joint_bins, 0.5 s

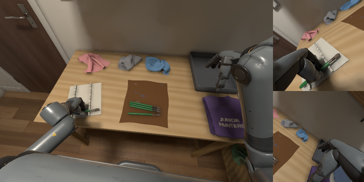R joints 17 31 -6 144 27 -115 34, 462 -230 308, 0 0 -100, 100 0 0, 96, tips 17 -13 122, 29 106 123, 6 107 125, -18 107 121. L joints -34 45 -12 129 4 -54 50, 380 347 28, 0 0 -100, -97 -25 0, 8, tips 17 -32 124, 24 -58 125, 6 -56 125, -13 -55 121. Torso joints 666. Base. Head 8 55. Camera 122 10 650, 57 8 -82, 14 -99 0

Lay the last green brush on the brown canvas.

128 128 128 128 128 128 128 255 128 128 128 128 128 128 128 128 128 128 128 128 126 133 131 143 132 116 130 0 128 128 128 128 128 128 128 128 128 128 128 128 128 128 128 128 128 128
